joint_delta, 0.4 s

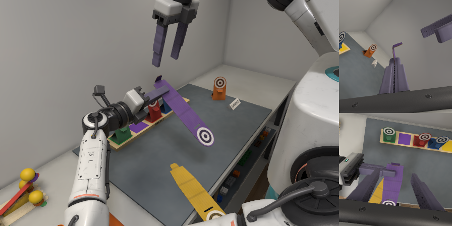R joints 129 12 -97 73 -68 94 59, 516 -40 1205, 28 0 -96, 0 -100 0, 75. L joints 59 35 -58 85 -34 50 -22, 519 -31 1099, 0 -100 0, -56 0 83, 0. Torso joints 363. Base. Camera 102 443 1412, 54 -65 -53, -77 -64 -1

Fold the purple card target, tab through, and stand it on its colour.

R552515493545399426526533 L561527397501615469848500 B500500500
